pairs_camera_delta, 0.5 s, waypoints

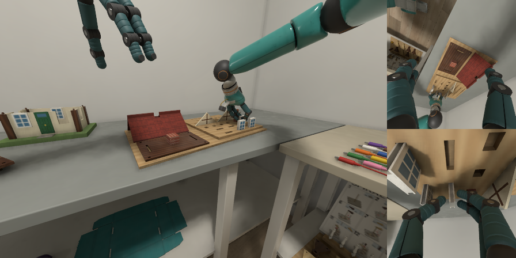R 222 -55 598, 49 65 58, -56 -28 78, 20, tips 0 -20 145, 12 18 146, -12 18 146. L -137 -131 234, 14 86 50, -82 -18 54, 126, tips 0 75 145, 12 -74 147, -12 -74 147. Base. Head -46 18. Camera 186, 0 -95 -31

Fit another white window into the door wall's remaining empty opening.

R: position x=+0 y=+0 z=+0 grip=-14 thumb thumb_x=+0 thumb_y=+7 thumb_z=+0 index index_x=+0 index_y=-7 index_z=+0 middle middle_x=+0 middle_y=-9 middle_z=+0 | L: position x=+0 y=+0 z=+0 | base forward=+0 left=+0 turn_left=+0.0
